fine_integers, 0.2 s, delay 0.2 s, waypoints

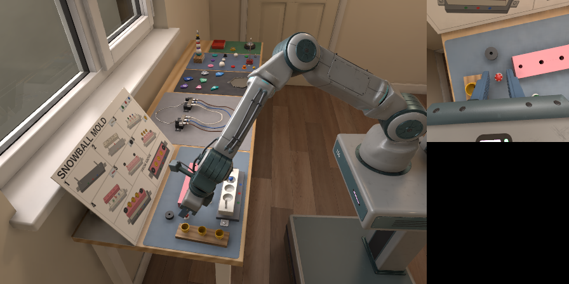R 688 200 47, 43 -9 -90, -22 -98 -1, 29. Base. Camera 557 713 740, 6 -76 -64, -100 -6 -3
68847,20034,4653,30008,-3383,6900,2927,0,0,0

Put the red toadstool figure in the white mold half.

68859,19834,3453,30005,-3382,6905,2927,-1,0,1
